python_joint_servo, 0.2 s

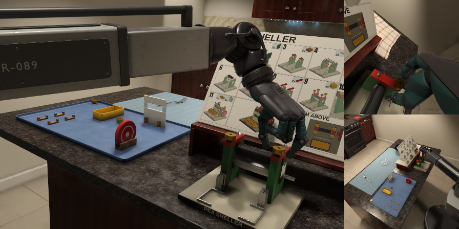R joints 15 95 143 -35 -82 71, 678 -265 144, 1 0 -100, 9 -100 0, 38, tips 15 21 122, 24 74 123, 6 74 123, -9 31 78, -18 32 70. Torso joints 701. Base. Camera 88 -548 381, 67 69 -29, 73 -68 7
arm.servo_j([0.254, 1.663, 0.143, -0.606, -1.429, 1.246])
arm.gripper.move(0.038)
arm.move_thumb(0.015, 0.021, 0.122)
arm.move_index(0.024, 0.074, 0.123)
arm.move_middle(0.006, 0.074, 0.123)
arm.move_ring(-0.009, 0.031, 0.078)
arm.move_little(-0.018, 0.032, 0.070)
torso.move(0.701)
base.move(0.000, 0.000, 0.000)

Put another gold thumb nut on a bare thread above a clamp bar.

arm.servo_j([0.246, 1.693, 0.145, -0.605, -1.459, 1.235])
arm.gripper.move(0.040)
arm.move_thumb(0.015, 0.020, 0.122)
arm.move_index(0.024, 0.075, 0.123)
arm.move_middle(0.006, 0.075, 0.123)
arm.move_little(-0.018, 0.032, 0.071)
